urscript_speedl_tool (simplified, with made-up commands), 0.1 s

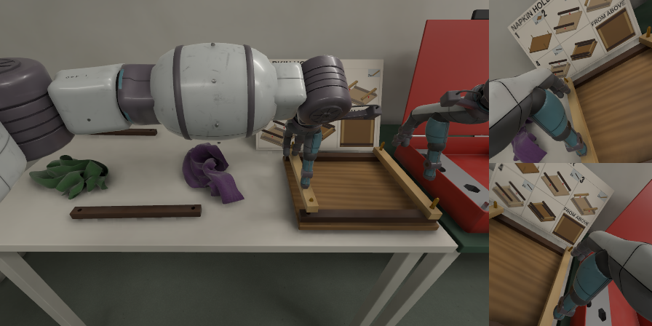R 418 319 483, 0 100 1, 6 -1 100, 119, tips 22 -12 152, 30 128 154, 6 128 155. L 138 349 486, 0 100 -2, 6 -2 -100, 117, tips 21 11 153, 30 -126 155, 6 -126 154. Base. Head 0 35. Camera 434, 0 58 81, 100 0 0

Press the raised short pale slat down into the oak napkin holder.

right: speedl(in_tool([0.000, 0.000, 0.000, 0.00, 0.00, 0.00]), a=5)
right: rq_move(0)
right: set_thumb([0.000, 0.000, 0.000])
right: set_index([0.000, 0.000, 0.000])
right: set_middle([0.000, 0.000, 0.000])
left: speedl(in_tool([-0.001, 0.001, 0.060, 0.00, 0.00, 0.00]), a=5)
left: rq_move(6)
left: set_thumb([0.000, 0.000, 0.000])
left: set_index([0.000, 0.000, 0.000])
left: set_middle([0.000, 0.000, 0.000])
set_base([0.000, 0.000, 0.00])
set_head([0.00, 0.00])
